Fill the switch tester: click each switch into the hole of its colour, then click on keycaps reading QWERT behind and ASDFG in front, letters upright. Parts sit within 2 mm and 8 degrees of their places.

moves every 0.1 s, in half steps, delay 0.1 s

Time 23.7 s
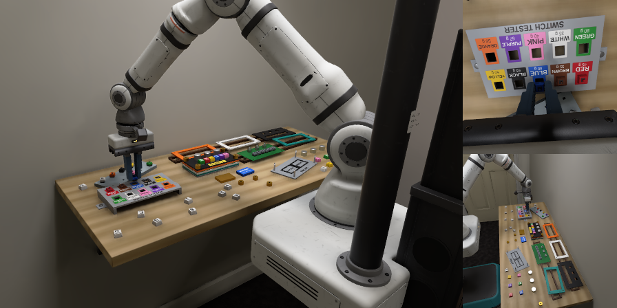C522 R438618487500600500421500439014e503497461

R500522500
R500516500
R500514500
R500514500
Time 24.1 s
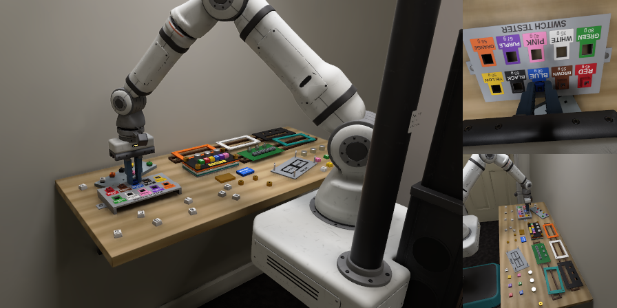C522 R438621487500600500421500439014e501498462

R500516500
hold
R500510500
R500504500
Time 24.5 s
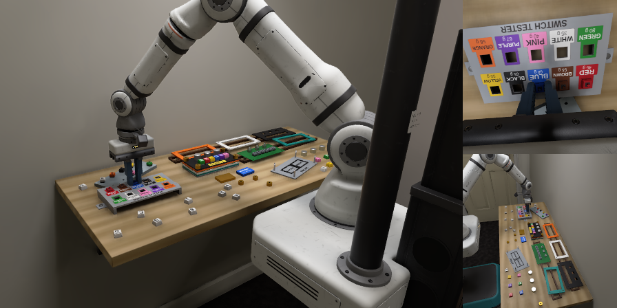C522 R438622487500600500421500439014e501499462

R500500500
hold
hold
R500500500500500500514
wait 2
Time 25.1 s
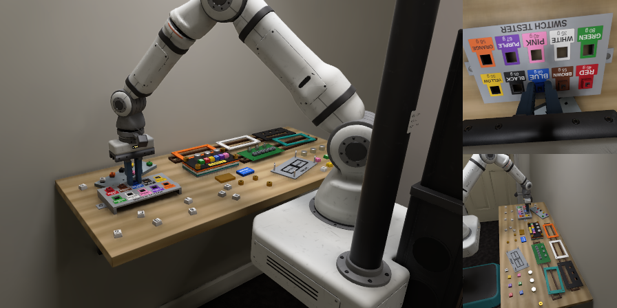C522 R438622487500600500421500439017e501499462

hold
R500492500
R498476501
R489464519501508502500
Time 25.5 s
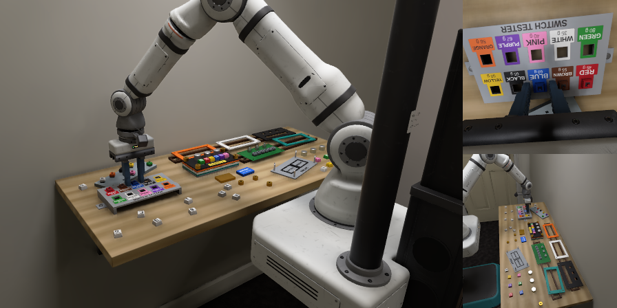C522 R438621487500600500421500439028e501499462

R470464548501526502500
R454474575500542500500
R445488589500554500500
R447502583500560500500
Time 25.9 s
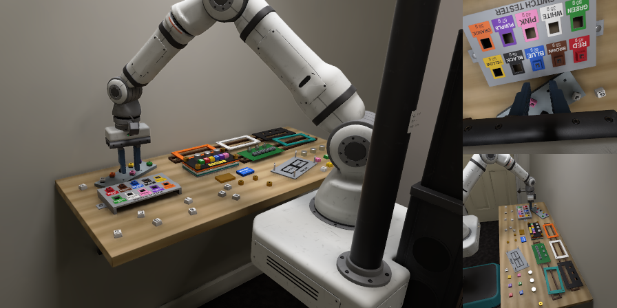C522 R433615495500600500412500452028e501500465

R453512574500562500500
R464516555500558500500
R482516531501548502500
R494512510501532502500
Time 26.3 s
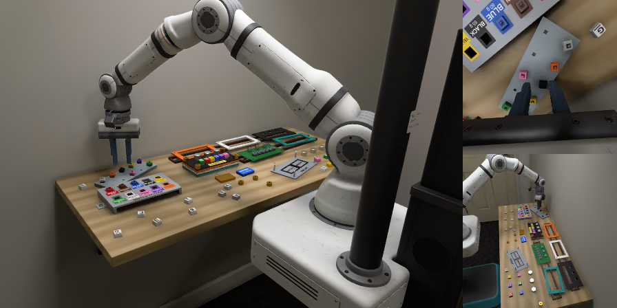C522 R424616510501600500400501492028e495512473

hold
R500502500500504500500
hold
R500500500
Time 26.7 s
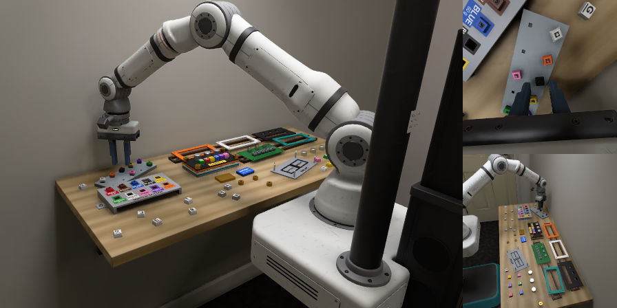C522 R423618512500600500400500507028e495513474

R500502500
R500514500
R500524500
R500526500
R500520500
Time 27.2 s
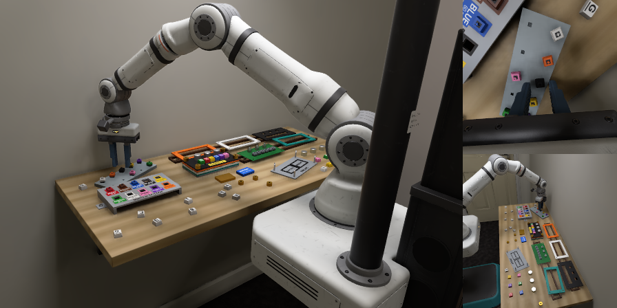C522 R423621512500600500400500507028e494515474

R502510499
hold
hold
R500498500500500500472
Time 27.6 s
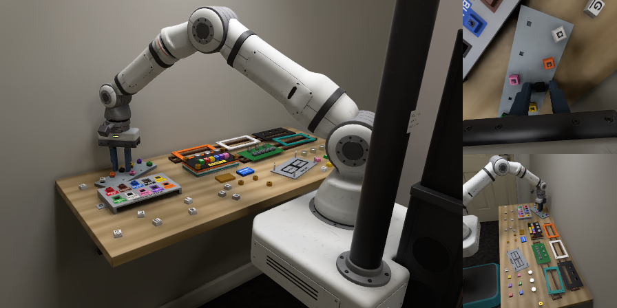C522 R423623512500600500400500507028e493516475

R500500500
hold
hold
hold
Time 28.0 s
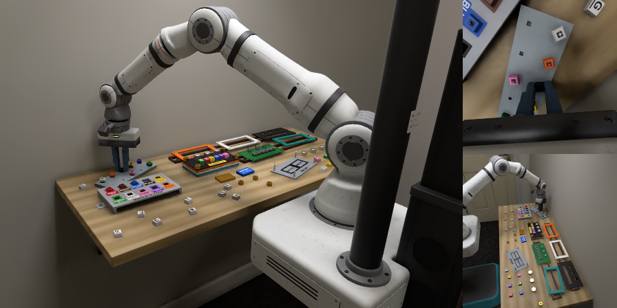C522 R423623512500600500400500507014e493516475

hold
R500496500
R500482500
R505466496500496500500
R525452479500482500500
R551450458500466500500
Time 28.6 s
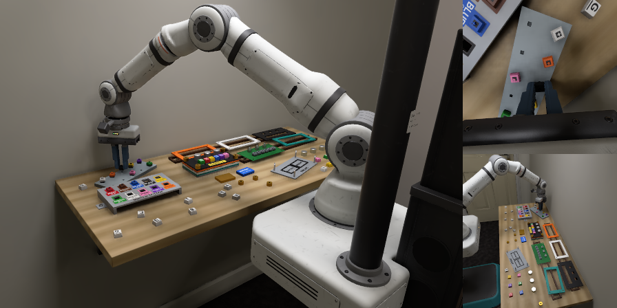C522 R423620512500600500400500506014e494514474

R575464435500452500500
R588486424500442500500
R581506430499438498500
R565516446499440498500
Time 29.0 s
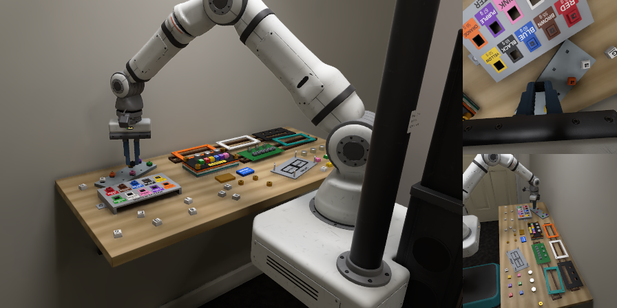C522 R436613500499600500403499476014e503499467

R538520468499448498500
R517518485500458500500
R505512496500476500500
hold
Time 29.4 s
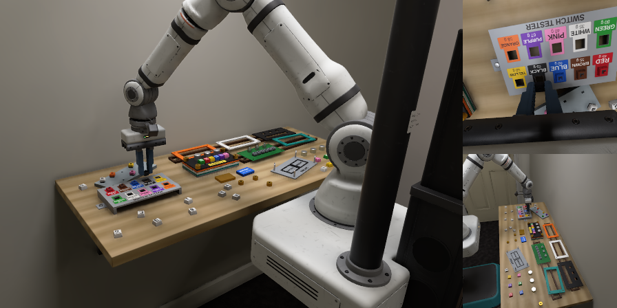C522 R445617493500600500419500442014e507494464

hold
hold
R498508501500500500500
R498516501
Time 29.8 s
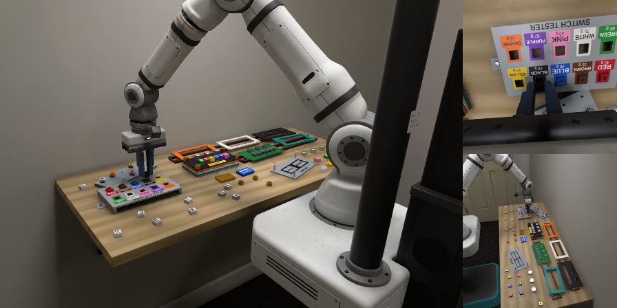C522 R445617492500600500421500439014e507494464

R498522501
R500520500
R502516499
R500516500
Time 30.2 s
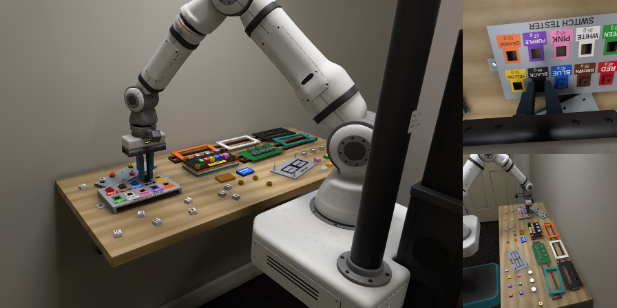C522 R445620492500600500421500439014e505496464

R498518501
R498518501
hold
hold
R498514501
R498512501
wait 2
R498514501
R498516501
R498518501
R498520501
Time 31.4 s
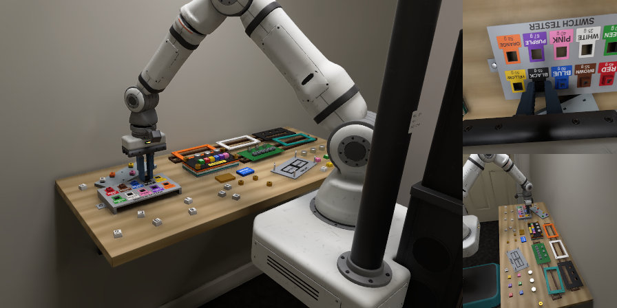C522 R445620492500600500421500439014e505496465

R498522501
R498522501
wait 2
R498516501
R498510501
R498508501
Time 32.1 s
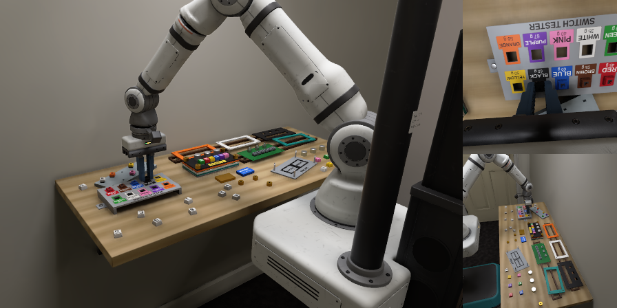C522 R445621492500600500421500439014e505496465

hold
hold
R498514501
R498518501
R498522501
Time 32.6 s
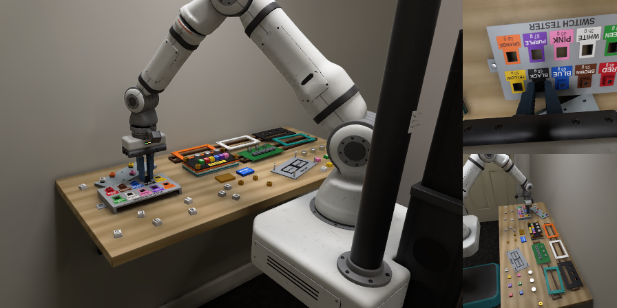C522 R445621492500600500421500439014e505496465

R498524501
R498528501
R498530501
hold
R498502501
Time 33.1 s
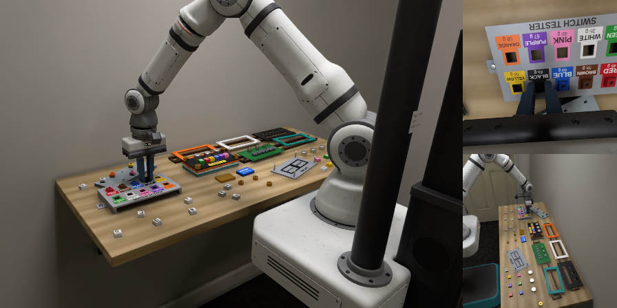C522 R445622492500600500421500439014e504497465

hold
hold
hold
hold
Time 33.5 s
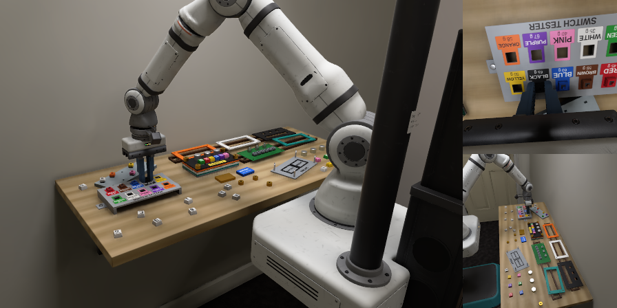C522 R445622492500600500421500439014e505497465

R500500500500500500500
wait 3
R500500500500500500514
hold
hold
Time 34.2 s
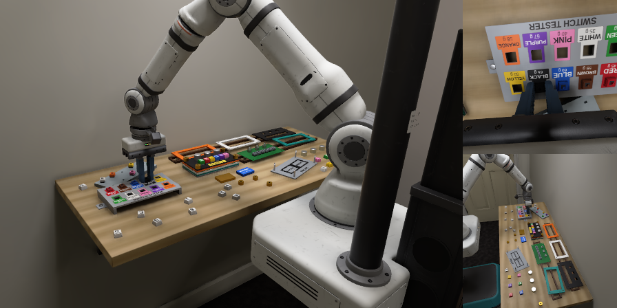C522 R445622492500600500421500439020e505497465

hold
hold
R498488501
R495474504
R484466523501510502500
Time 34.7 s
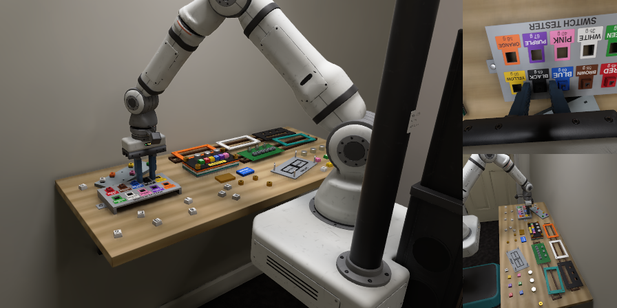C522 R445621492500600500421500439028e505496465

R471468545501522502500
R460478564503532501500
R455490568504538503500
R455498568505540502500
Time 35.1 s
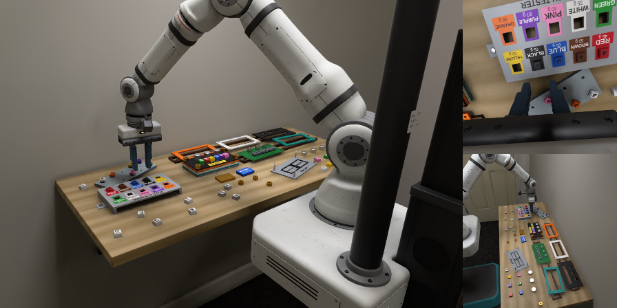C522 R440615500499600501414500449028e505497467

R455502568505540502500
R457506567505542502500
R460514564505542502500
R471516545505536502500
